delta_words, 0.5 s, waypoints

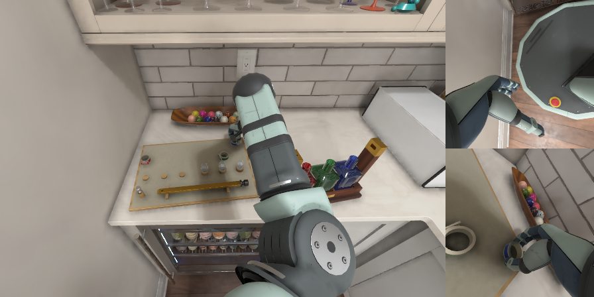R 55 611 649, 0 100 0, -46 0 89, 31, tips 13 17 104, 20 60 105, 5 61 105, -9 36 47. L -97 1081 -248, 48 79 -37, 63 -61 -49, 81, tips 13 10 103, 18 -89 104, 3 -89 105, -11 -90 102. Base. Head -52 45. Camera 1562, 0 71 70, 100 0 0

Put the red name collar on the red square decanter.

R right 4 up 1 near 5 cw 22 close 14t501517496i499492498m500490497r500500501 L right 0 B500500500
